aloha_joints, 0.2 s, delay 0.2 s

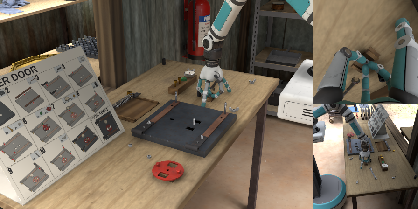R joints 25 51 98 0 31 -13, 552 -233 11, 0 0 -100, 98 -21 0, 10, tips 0 -13 133, 99 -32 140, 8 10 133, -7 11 133, -99 -32 140. Torso joints 788. Base. Camera -25 1143 704, 48 -76 -44, -85 -52 -3
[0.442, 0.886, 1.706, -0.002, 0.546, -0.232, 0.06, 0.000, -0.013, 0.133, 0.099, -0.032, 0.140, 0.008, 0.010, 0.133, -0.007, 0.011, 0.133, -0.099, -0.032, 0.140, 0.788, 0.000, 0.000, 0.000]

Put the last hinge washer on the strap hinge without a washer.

[0.438, 0.736, 1.763, -0.002, 0.638, -0.241, 0.00, 0.000, -0.009, 0.130, 0.094, -0.031, 0.142, 0.005, 0.008, 0.130, -0.006, 0.007, 0.130, -0.094, -0.031, 0.143, 0.788, 0.000, 0.000, 0.000]
